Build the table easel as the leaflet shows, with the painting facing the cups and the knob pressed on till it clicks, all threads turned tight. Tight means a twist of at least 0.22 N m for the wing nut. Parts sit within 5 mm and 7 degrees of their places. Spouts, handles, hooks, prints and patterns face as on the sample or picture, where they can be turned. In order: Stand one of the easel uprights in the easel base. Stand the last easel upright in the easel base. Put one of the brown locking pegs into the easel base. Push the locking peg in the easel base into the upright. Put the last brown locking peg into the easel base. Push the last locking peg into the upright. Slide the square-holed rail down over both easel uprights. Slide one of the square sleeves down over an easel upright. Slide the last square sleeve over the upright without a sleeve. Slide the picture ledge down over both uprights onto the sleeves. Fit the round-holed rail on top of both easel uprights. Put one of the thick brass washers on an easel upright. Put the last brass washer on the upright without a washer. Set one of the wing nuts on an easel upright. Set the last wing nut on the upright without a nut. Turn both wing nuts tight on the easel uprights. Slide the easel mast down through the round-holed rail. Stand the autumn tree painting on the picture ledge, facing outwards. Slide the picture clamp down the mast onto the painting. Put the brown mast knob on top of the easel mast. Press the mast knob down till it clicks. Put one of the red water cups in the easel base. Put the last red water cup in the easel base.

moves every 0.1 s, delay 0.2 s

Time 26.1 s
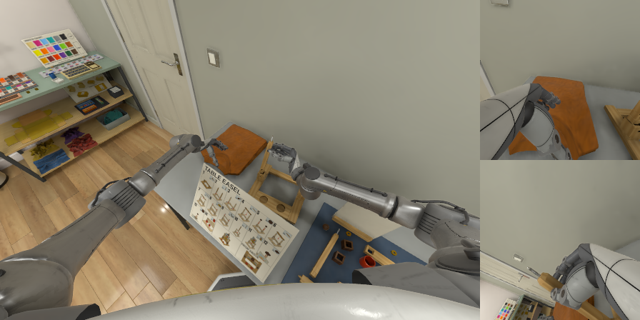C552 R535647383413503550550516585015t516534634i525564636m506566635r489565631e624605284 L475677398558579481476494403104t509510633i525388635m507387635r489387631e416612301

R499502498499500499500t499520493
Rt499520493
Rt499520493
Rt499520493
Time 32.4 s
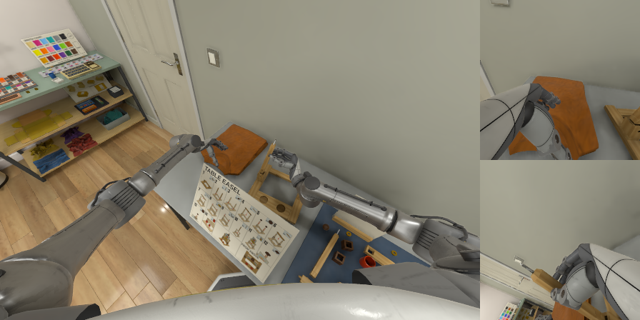C552 R537649377415498553552512585015t516534634i525564635m507565635r489563631e623614273 L475677397558579481476494403104t509510633i525388635m507387635r489387631e416612301

R500501497t498521493
Rt498521493
Rt498521493
Rt498521493
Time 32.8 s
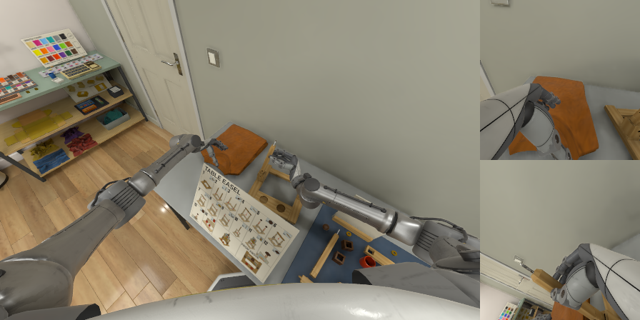C552 R537650376415498553552512584015t516534634i525564635m507565635r489563631e622614272 L475677397558579481476494403104t509510633i525388635m507387635r489387631e416612301

Rt498521493
Rt498521493
R500498499t498521493
R500497499t498521493
R500497499t498521493
R500498499t498521493
Rt498521493
Rt498521493
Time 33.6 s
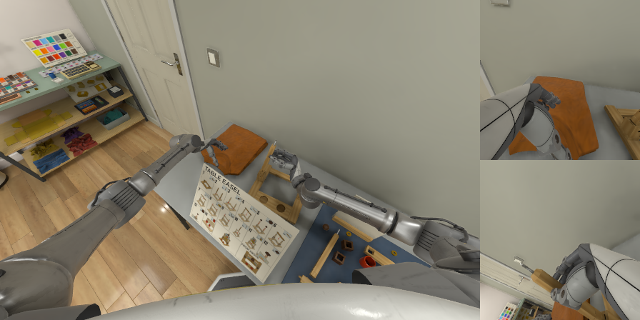C552 R537649376415498553552512584015t516534634i525564635m507565635r489563631e623614272 L475677397558579481476494403104t509510633i525388635m507387635r489387631e416612301

Rt498521493r500497499
Rt498521493
Rt498521493m499493498
R500499500t498521493
R501499501t498521493
Rt498521493
R500500499t498521493r500497499
R499501498t498521493
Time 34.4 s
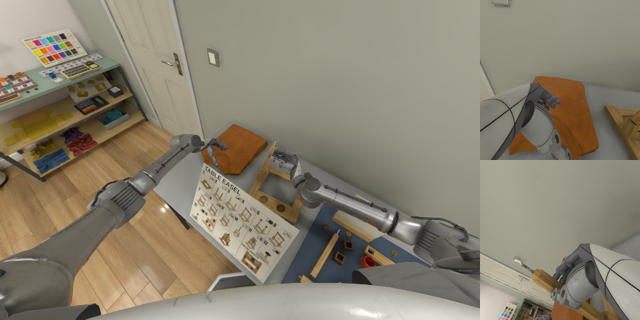C552 R537649376415498553552512585015t516534634i525564635m507565635r489563631e623613273 L475677397558579481476494403104t509510633i525388635m507387635r489387631e416612301

Rt498521493
R500499498t498521493r501496498
R500499498t498521493
R499501498t498521493
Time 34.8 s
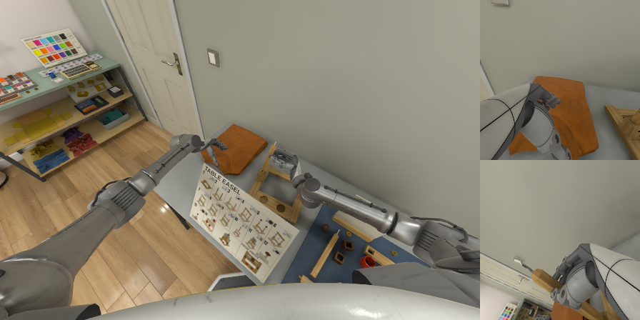C552 R538650376415498553552512584015t516534634i525564635m507565635r489563631e623614272 L475677397558579481476494403104t509510633i525388635m507387635r489387631e416612301

R499502498t498521493r500497499
Rt498521493
Rt498521493
Rt498521493
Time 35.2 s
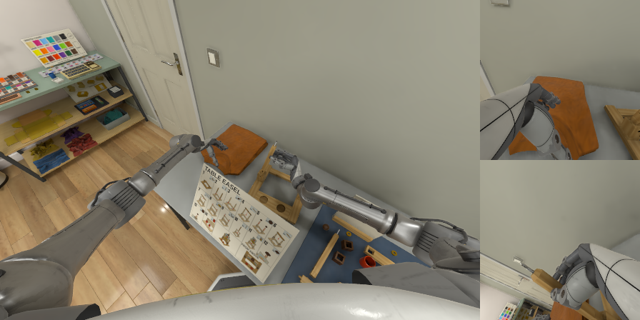C552 R538651376415498553552512584015t516534634i525564635m507565635r489563631e622614272 L475677397558579481476494403104t509510633i525388635m507387635r489387631e416612301

Rt498521493
Rt498521493
R497498502497500498500t498521493
R495498506494500497500t498521493
R494500511491500496500t498521493
R494504512490499495500t498521493
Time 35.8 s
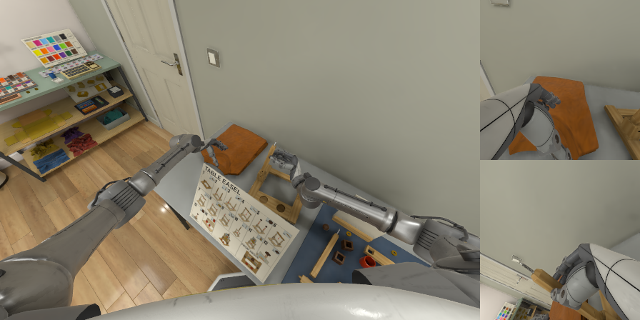C552 R537651377415502553553514584015t516533634i525564635m507565635r489563631e623612276 L475677398558579481476494403104t509510633i525388635m507387635r489387631e416612301

R495508509491499496500t498521493
R496511505494499498500t498521493
R497512500497499499500t498521493
R498512497t498521493
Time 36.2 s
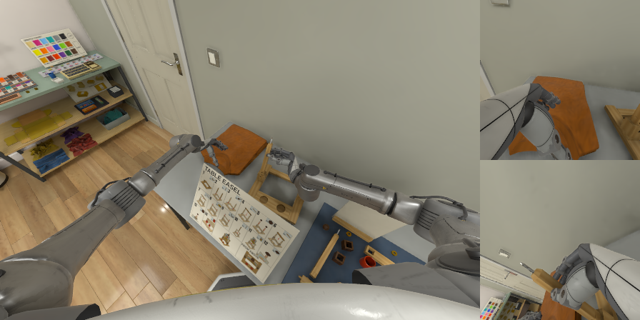C552 R535654381415512552553522582015t516534634i525564635m507565635r489562631e624606284 L476677397558579481476494403104t509510633i525388635m507387635r489387631e416612300

R498510496t498521493
R499507498t498521493r500496498
Rt498521493
R499500499t498521493
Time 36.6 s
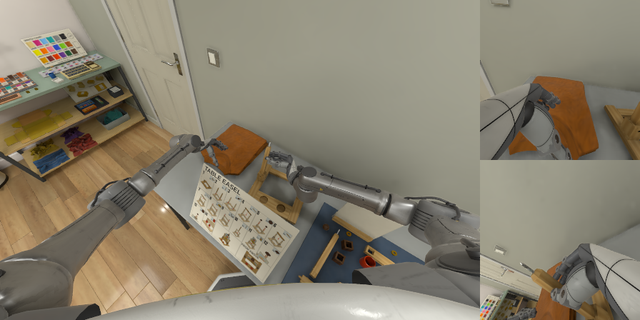C552 R534659381415513551553523582015t516534634i525564635m507565635r489562631e622608284 L475677397558579481476494403104t509510633i525388635m507387635r489387631e416612301

Rt498521493r500497499
Rt498521493
Rt499516495i498491497m500495498r500498499 L500497499
Rt499505499i499497499m500498499r500499500 L503491500499501500500
Rt500499500i500501500m500501500r500501500 L509482501497501500500e501489510
L525471499497502502500
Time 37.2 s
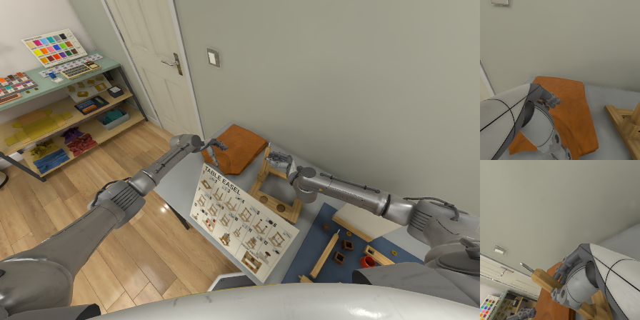C552 R534659381415513551553522582015t516533634i525564635m507565635r490562631e621608284 L476676398558579481476494403104t509510633i525388635m507387635r489387631e416612301

R501499498i500501500m500501500r500502500 L539462496498502506500
R507498494t500500499i500501500m500501500r500502500 L543456488501500511500
R513496490500500499500t500498500i500503500m500503500r500503500 L538454481505498515500
R520495482501497495500t499494500i500508500m500507500r500509500 L526465481507497513500
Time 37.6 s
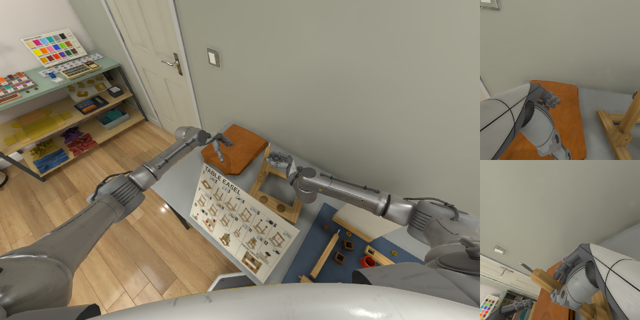C552 R535660381415513551553523582019t515531634i525566636m507567635r490564631e623608283 L488664397553581476474489404104t509510633i525388635m506387635r489387631e416608304

R524496474503493490500t499493500i500509500m500508500r500511501 L514479487505498510500
R525498463504490484500t499496500r499509501 L505492493502499505500
R524501453504489480500 L500497498
R524502446504488479500
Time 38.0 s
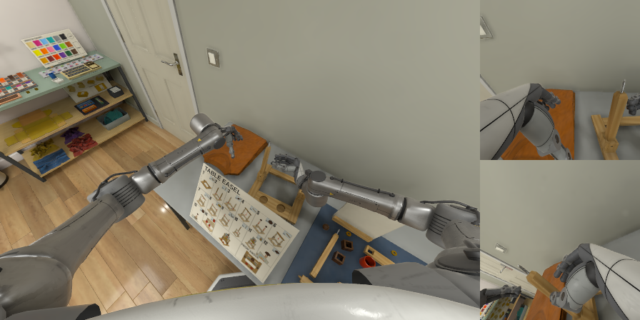C552 R544659372414521546549515586032t514526634i525574636m507574635r490574631e632600277 L497651391538591485480492402104t509510633i525388635m506387635r489387631e416609304

R524503444503488479500
R524503445503487479500
R524505445502486479500
R525506446502485479500 L499499499
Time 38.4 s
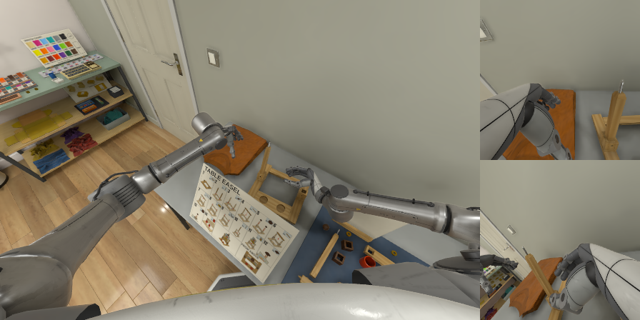C552 R553661352417542535539500592034t514525634i525575636m507576635r489576632e641588270 L496652391538591485480492402104t509510633i525388635m506387635r489387631e416609304

R526506447502484479500
R527507448501483479500
R528508451501481478500
R529509455501479478500
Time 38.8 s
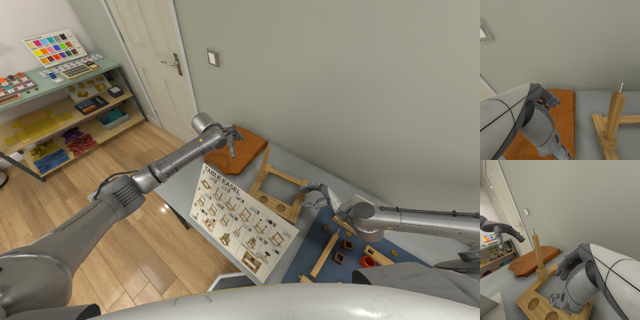C552 R566665327430569519513487598034t514525634i525575636m507576635r489576632e649568262 L496652391538591485480492402104t509510633i525388635m506387635r489387631e416609304

R529510459501478479500
R528512465501477480500
R527513471501476481500
R526515476502476482500
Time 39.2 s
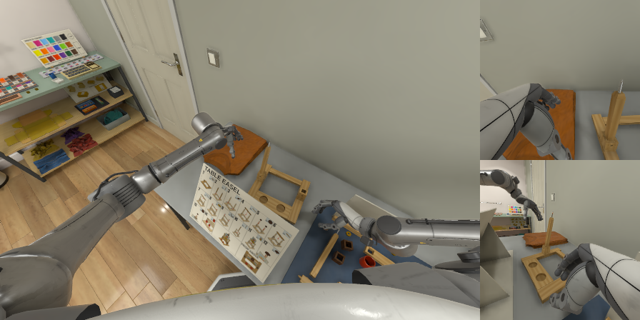C552 R579670308451587502480486597034t514525634i525575636m507576635r489576632e652556260 L496652391538591485480492402104t509510633i525388635m506387635r489387631e416609304

R525518481502476482500
R522525487503475483500
R518529492503476485500
R511527495502484489500
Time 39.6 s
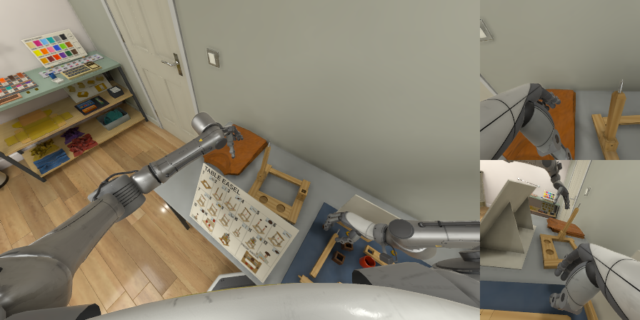C552 R590677299474596493449492586034t514525634i525575636m507576635r489576632e651553262 L496652391538591485480492402104t509510633i525388635m506387635r489387631e416609304

R505519498501492493500
R501510498501496497500
hold
hold
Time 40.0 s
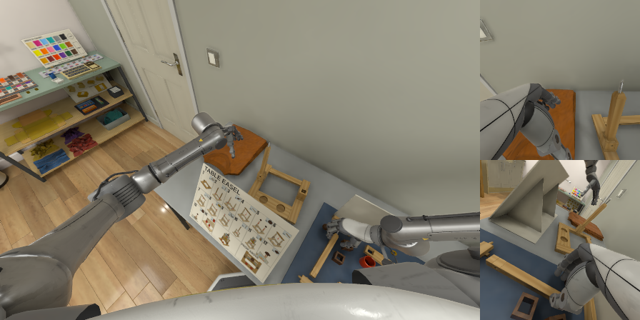C552 R596688297492599492429500570034t514525634i525575636m507576635r489576632e649557269 L496652391538591485480492402104t509510633i525388635m506387635r489387631e416609304

hold
R498506500
R498513499
R497518498
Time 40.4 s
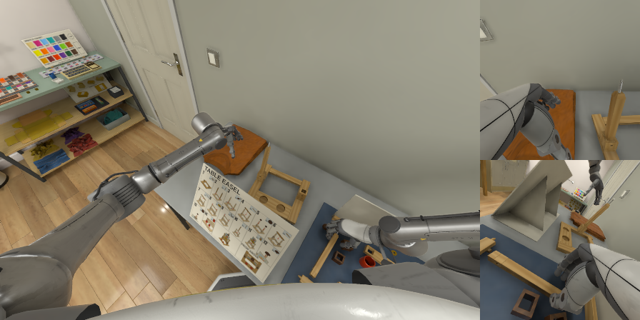C552 R596689297493599493428500569034t514525634i525575636m507576635r489576632e649558269 L496652391538591485480492402104t509510633i525388635m506387635r489387631e416609304

R497520498
R498516498
R498509498
R499503499
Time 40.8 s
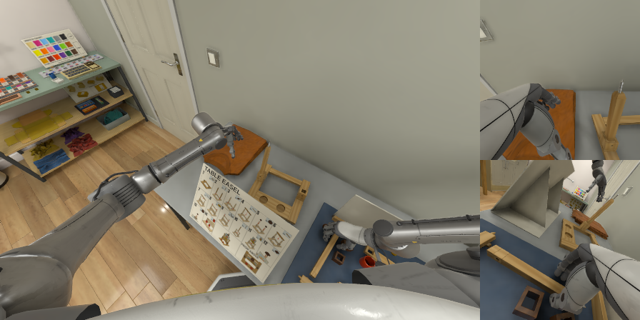C552 R595696297492599492428500569034t514525634i525575636m507576635r489576632e648565269 L496652391538591485480492402104t509510633i525388635m506387635r489387631e416609304

hold
hold
R499499499500501499500t500502500i500498500m500498500r500498500
Rt501506500i500495500m500495500r500495500
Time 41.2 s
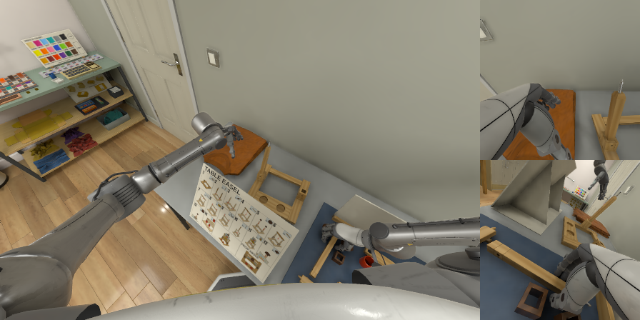C552 R595699296492599493428500569034t514525634i525575636m507576635r489576632e648568269 L496652391538591485480492402104t509510633i525388635m506387635r489387631e416609304

Ri500495500m500495500r500494500
Rt501505500i500494500m500495500r500494500
Rt501504500i500494500m500495500r500494500
Ri500494500m500495500r500494500
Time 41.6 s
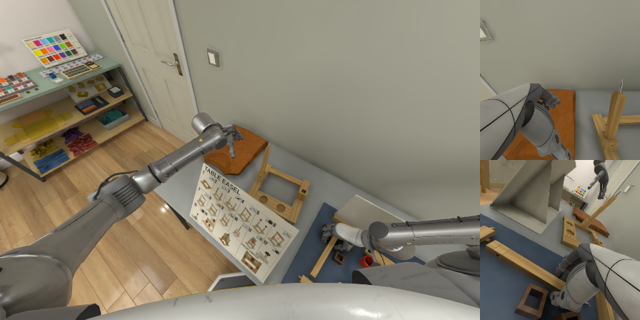C552 R595699296493599493428500570026t515530634i525571636m507572636r489572632e648567270 L496652391538591485480492402104t509510633i525388635m506387635r489387631e416609304

Rt501504500i500494500m500494500r500494500
Rt500499500i500499500m500494500r500499500
Rm500494500
Rt501509498i499494498m500498499r500497499
